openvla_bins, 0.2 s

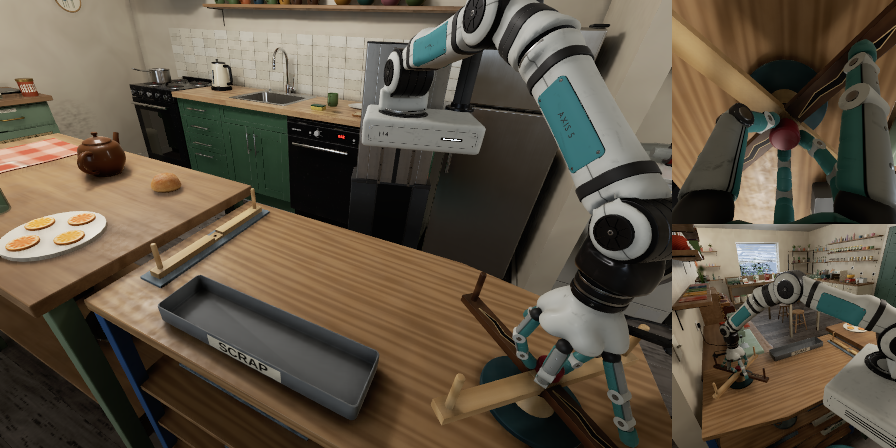R 328 221 476, -4 85 52, -99 1 -10, 29, tips 0 -22 145, 101 -33 139, 13 18 145, -13 19 146, -100 -32 139. Camera 510, 4 -85 -52

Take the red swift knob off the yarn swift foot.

128 128 128 132 59 86 22 128 128 128 128 128 128 128 128 128 128 128 128 131 129 129
